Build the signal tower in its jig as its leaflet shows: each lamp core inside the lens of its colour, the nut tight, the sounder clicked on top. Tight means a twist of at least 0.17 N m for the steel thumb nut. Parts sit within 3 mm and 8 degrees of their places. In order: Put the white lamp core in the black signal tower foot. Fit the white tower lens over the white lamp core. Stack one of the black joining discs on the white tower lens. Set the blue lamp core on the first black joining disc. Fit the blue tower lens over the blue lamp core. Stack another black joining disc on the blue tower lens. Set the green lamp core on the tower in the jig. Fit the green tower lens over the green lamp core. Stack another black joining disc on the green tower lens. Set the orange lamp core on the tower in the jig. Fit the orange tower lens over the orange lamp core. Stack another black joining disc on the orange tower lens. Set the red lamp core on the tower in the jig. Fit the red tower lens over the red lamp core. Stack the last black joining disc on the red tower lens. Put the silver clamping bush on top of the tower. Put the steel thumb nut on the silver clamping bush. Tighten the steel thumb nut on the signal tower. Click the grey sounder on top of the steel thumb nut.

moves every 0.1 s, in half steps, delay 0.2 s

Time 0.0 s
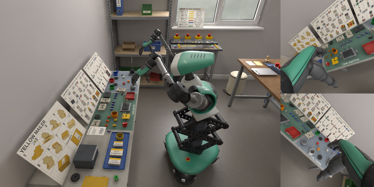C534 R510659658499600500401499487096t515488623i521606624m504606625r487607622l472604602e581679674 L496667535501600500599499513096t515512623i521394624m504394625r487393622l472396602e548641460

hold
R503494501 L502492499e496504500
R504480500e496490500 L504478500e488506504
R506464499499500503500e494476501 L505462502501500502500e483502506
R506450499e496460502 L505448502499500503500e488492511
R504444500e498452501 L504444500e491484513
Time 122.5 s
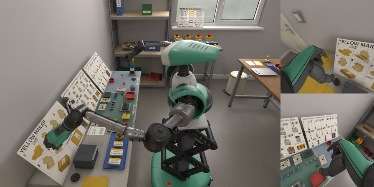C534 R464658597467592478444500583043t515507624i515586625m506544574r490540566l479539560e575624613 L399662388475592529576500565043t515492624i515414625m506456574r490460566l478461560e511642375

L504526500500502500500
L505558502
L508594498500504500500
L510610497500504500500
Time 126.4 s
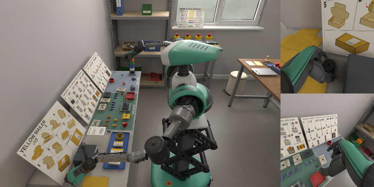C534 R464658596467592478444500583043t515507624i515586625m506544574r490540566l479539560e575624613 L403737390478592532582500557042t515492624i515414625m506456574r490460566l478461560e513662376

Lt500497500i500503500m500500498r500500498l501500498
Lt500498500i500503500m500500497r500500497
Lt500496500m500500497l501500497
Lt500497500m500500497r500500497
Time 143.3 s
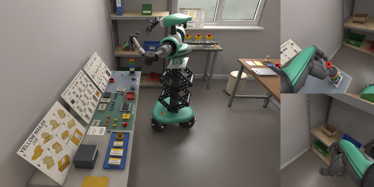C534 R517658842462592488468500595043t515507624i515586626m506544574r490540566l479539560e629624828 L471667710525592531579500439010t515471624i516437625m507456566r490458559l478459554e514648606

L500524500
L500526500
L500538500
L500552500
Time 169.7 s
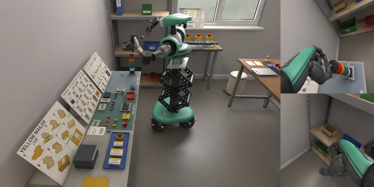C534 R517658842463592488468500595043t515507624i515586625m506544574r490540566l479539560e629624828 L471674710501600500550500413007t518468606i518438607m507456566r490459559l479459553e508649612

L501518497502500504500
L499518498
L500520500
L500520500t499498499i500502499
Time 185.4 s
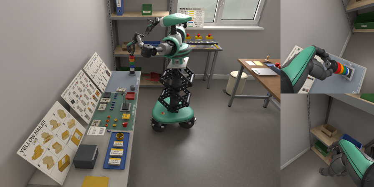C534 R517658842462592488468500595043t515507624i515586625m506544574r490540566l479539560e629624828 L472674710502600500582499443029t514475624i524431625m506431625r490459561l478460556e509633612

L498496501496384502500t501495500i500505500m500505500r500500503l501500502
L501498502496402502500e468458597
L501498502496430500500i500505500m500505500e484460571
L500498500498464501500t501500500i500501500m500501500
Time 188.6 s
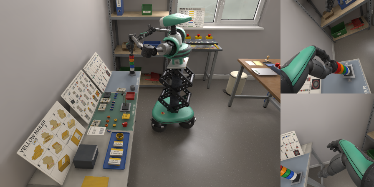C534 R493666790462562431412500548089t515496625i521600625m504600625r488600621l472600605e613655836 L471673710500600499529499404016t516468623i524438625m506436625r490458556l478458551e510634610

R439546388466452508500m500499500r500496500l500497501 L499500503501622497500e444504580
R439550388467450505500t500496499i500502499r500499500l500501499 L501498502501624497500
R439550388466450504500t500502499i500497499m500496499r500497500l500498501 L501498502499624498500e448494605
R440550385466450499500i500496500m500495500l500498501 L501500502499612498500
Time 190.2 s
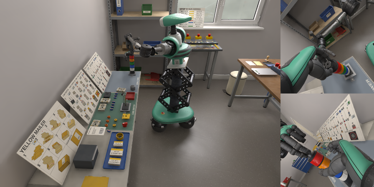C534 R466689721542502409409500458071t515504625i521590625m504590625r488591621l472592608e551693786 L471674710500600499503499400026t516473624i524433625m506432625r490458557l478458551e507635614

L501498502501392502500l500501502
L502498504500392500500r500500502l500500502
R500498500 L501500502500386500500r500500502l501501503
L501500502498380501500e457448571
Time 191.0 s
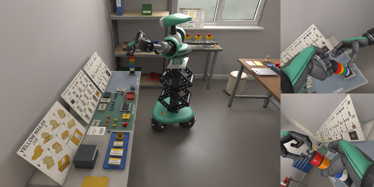C534 R466689721542502409409500458071t515504625i521590625m504590625r488591621l472592608e550693786 L472674710502600501600498492029t515475624i524431625m506431625r490459564l479461558e504624622

L500498500498448501500i500504500m500504500
L502498499497478499500t500497500i500503500
Lt500498501m501500500
Lt500497501m501500500
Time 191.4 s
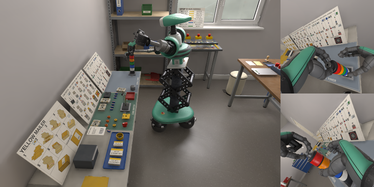C534 R466689721542502409409500458071t515504625i521590625m504590625r488591621l472592608e550693786 L471674711501600501586499551022t515472624i524436625m506436625r490460566l479461560e499618637

Lt500497499m500503499l500500499
L500500500500512500500t501491497i499504499m499506498r500500498l500500498
L500500500500540500500t501486495i499507498m499508497r500500497l501500497
L500500500500572500500e521514436
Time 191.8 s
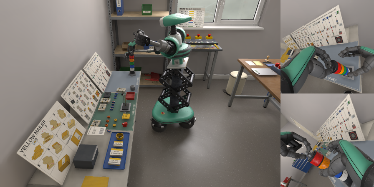C534 R466689721542502409409500458071t515504625i521590625m504590625r488591621l472592608e550693786 L472674710501600500586499551019t515470624i524437625m507437625r490460566l479461559e498618638

L501500497500600500500t501485496i499508498m500508497r500500497l501499497
L501498497500616500500r500500497
L501500497502622499500t500486496l500500498e549554401
L502500499502620499500r500500497l500500498
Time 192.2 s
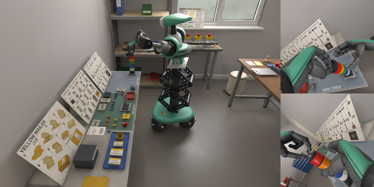C534 R466689721542502409409500458071t515504625i521590625m504590625r488591621l472592608e550693786 L472674710501600499600499500016t516469624i524438625m506438625r491460562l479460556e502621627

L502500499503616501500t500488496i499507498m500507498l500500498
L500500500503610501500t500489497i499506498m500506498r499500497l500500498
L499500498502608499500t499490497i499505498r499499498l500499498e509518487
L499500498502608499500t499491498i499504499m499505499
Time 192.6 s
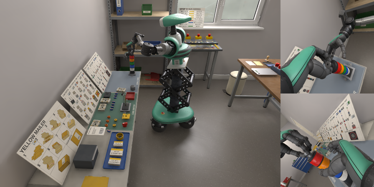C534 R466689721542502409409500458071t515504625i521590625m504590625r488591621l472592608e550693787 L471674710500600499569499427016t516469624i524438625m507438625r491460559l479460553e510631611

L498500501502610499500
L498500501501614497500m500505498r500499499l500499499
L500500500499620498500t499493498i499504499m500504498
L500500500501622497500t499495498i499503499m500503498r500498499e444500580
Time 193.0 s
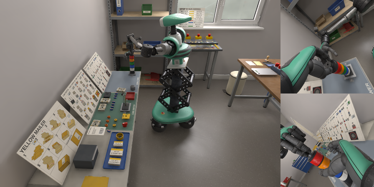C534 R466689721542502409409500458071t515504625i521590625m504590625r488591621l472592608e550693786 L471674710499600500501500400017t515469624i524438625m506438626r490460557l479459552e509634611

L501500502501624497500t499496498i499502499m500502499
L501500502499624498500r500499501l500500501
L501500502497612499500t499491498i500504499m500504499e458494599
L501500502497592499500t500488497i499506499m500506498
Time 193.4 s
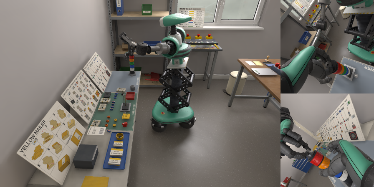C534 R466689721542502409409500458071t515504625i521590625m504590625r488591621l472592608e550693786 L471674710500600501434500425018t515470624i523438625m506438625r490458556l478458551e499635626

L500498500497538499500t500495499i500503499m500503499r500500499
L502500499497478499500t500501500i499500500m500500499l500500499
L501500497498426501500t500502500i500498500m500499500
L501500497500396500500t500502500i500497500m500498500e537498410
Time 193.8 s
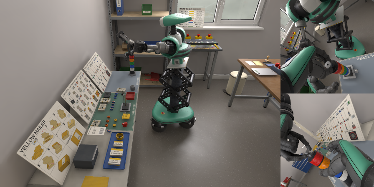C534 R466689721542501409409500458071t515504625i521590625m504590625r488591621l472592608e550693786 L471674710500600501404500472017t515470624i524438625m506438625r490458557l478458552e493634641

L501498497500380500500t501503500i500497500m500497500
L502498499502376499500t500503500i500497500m500497500
L502498499502376499500t500501500e557500413
L502498499503378501500
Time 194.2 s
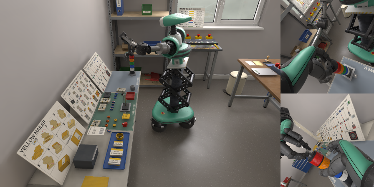C534 R466689721542502409409500458071t515504625i521590625m504590625r488591621l472592608e550693786 L471674710500600499446499416024t515473624i523434625m506435625r490458556l478458551e499634626

L503498501501384502500t500501500i500499500m500498500r500501504l501502503
L503498501501388502500i500499500m500498500l500501502e536488464
L504498503503392501500r500501503l501502506
L503498501503392501500i500499500r500501505
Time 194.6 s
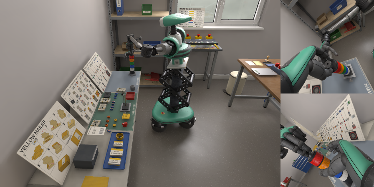C534 R466689721542502409409500458071t515504625i521590625m504590625r488591621l472592608e550693786 L471674710501600499515499401026t515474624i523433625m506433625r490458557l478459552e509634611

L501498502500390500500l500500503
L501498502498386501500r500500504l500500502e468456552
L499498503498380501500r500500502l500500502
L499498503498376501500r500500502e454438595
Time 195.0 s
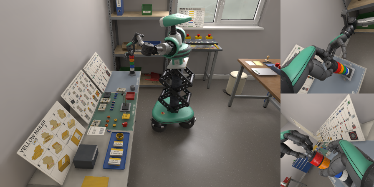C534 R466689721542502409409500458071t515504625i521590625m504590625r488591621l472592608e550693787 L471674710502600501583499445029t515475624i523432625m506431625r490460564l478460557e511630611

L499500503498378501500t500499500i500502500m500503500
L500498500496394502500t500496500i500504500m500505500
L500498500496416502500i500504500m500505500e474474582
L500498500496450502500i500504500m500504500
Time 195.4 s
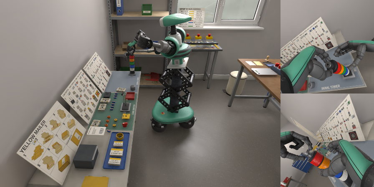C534 R466689721542502409409500458071t515504625i521590625m504590625r488591621l472592608e550693786 L472674710502600501597498524027t515474624i523432625m506433625r490460566l478461559e502620627

Lt500497501i500503500
Lt500498500i500501500m500502499
Lt501493498i500503499m500504498r500500498l501500498
Lt501490496i499504498m500505497r500500497
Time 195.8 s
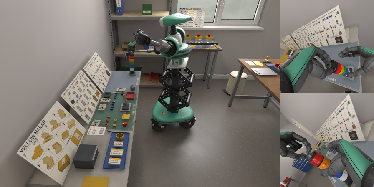C534 R466689721542501409409500458071t515504625i521590625m504590625r488591621l472592608e550693786 L471674710501600500586499551020t515471625i524437625m506437626r490460566l478461559e499617638

L500500500500514500500t501490497m500505498l501499497
L500500500500542500500r500500497
L502498499502574499500t501490497i500505499m500506498r500500497l500500498
L501500497502602499500r500500497l500500498e536530403
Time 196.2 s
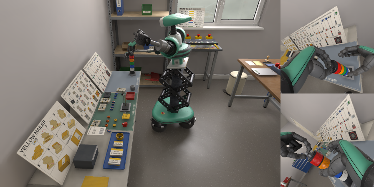C534 R466689721542502409409500458071t515504625i521590625m504590625r488591621l472592608e550693786 L471674710501600500587499549018t515470623i523437625m506438625r490460563l479460557e499617638

L501500497500618500500t500489497i499506499r500500497l500500498
L501498497500624500500t499487497m499506498r500500497l500499498
L502500499500620500500t499486496i499507498m499507498l500499498
L500500500503614501500r500499498l500499498
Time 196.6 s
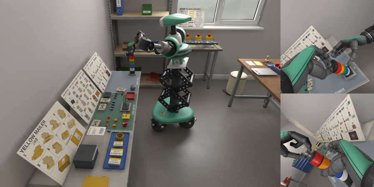C534 R466689721542502409409500458071t515504625i521590625m504590625r488591621l472592608e550693786 L472674710501600499597498477017t516469623i524438625m506438625r490460560l479460554e505622621

L500500500503610501500l500499498e522530469
L499500498502608499500
L499500498502608499500t499487496r499499499
L498500501501612497500
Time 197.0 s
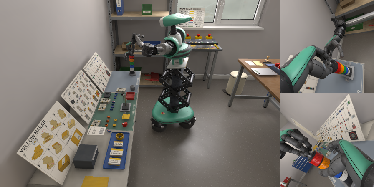C534 R466689721542502409409500458071t515504625i521590625m504590625r488591621l472592608e550693787 L471674710500600499553499415016t516469624i524438625m506438625r491459557l478459552e511632610

L498500501501616497500
L500500500501620497500t499488496i499506498r500498499e449502564
L500500500501622497500
L501500502501624497500e445494595
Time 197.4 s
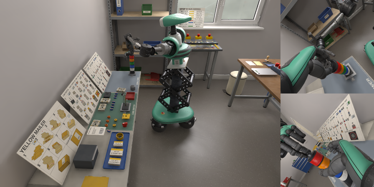C534 R466689721542502409409500458071t515504625i521590625m504590625r488591621l472592608e550693787 L471674710500600500479500402016t516469624i524438625m506438625r490458557l478458551e506634614

L501500502499624498500
L501498502500608500500
L501500502499586498500t498489497m500505498
L500498500497532499500t499495499i499502499m500502499
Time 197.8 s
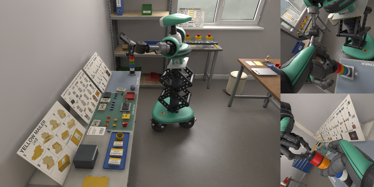C534 R466689721542502409409500458071t515504625i521590625m504590625r488591621l472592608e550693786 L471674710500600501413500451016t516469624i524438625m506439625r490457556l478458551e496634632

L502500499497474499500t500501500i500499500m500499500e505494484
L501500497498422501500
L501500497498392501500t501502500i500498500m500499500
L501498497500378500500t501502500i500498500m500498500e550498399
